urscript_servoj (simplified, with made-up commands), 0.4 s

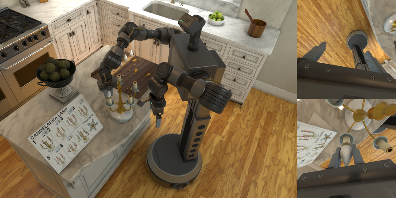R joints 114 -12 -118 63 -71 36 63, 574 32 304, 0 0 -100, -98 -21 0, 30. L joints 159 50 -131 131 -78 41 159, 360 362 441, 0 0 -100, 0 -100 0, 110. Torso joints 918. Base. Camera 582 1066 1341, -17 -67 -73, -98 21 4
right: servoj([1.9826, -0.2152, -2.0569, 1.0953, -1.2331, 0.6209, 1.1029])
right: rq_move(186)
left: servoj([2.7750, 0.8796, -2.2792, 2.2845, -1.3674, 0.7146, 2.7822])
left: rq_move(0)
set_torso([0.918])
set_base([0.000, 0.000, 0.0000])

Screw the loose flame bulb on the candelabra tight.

right: servoj([1.9766, -0.2103, -2.0424, 1.0947, -1.2458, 0.6066, 1.9576])
right: rq_move(198)
left: servoj([2.7753, 0.8783, -2.2787, 2.2835, -1.3677, 0.7156, 2.7820])
set_base([0.000, 0.000, 0.0002])
